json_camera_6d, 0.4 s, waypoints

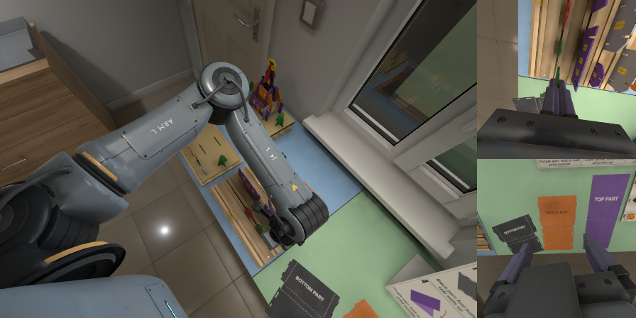R 415 447 425, 0 45 89, 68 66 -33, 94. L 113 246 647, 0 45 89, 83 -50 25, 3. Base. Head 47 63. Camera 836, 0 -46 -89
{"right": {"position": [0.415, 0.447, 0.425], "rotation": [0.736, -0.603, 0.307, 0.677, 0.657, -0.332], "gripper": 0.094}, "left": {"position": [0.113, 0.246, 0.647], "rotation": [-0.560, -0.738, 0.378, 0.829, -0.499, 0.253], "gripper": 0.003}, "base": [0.000, 0.000, 0.000], "head": [0.828, 1.098]}

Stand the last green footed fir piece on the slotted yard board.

{"right": {"position": [0.415, 0.447, 0.425], "rotation": [0.736, -0.603, 0.307, 0.677, 0.657, -0.333], "gripper": 0.094}, "left": {"position": [0.035, 0.116, 0.673], "rotation": [-0.561, -0.737, 0.377, 0.828, -0.498, 0.258], "gripper": 0.000}, "base": [0.000, 0.000, 0.000], "head": [0.827, 1.098]}
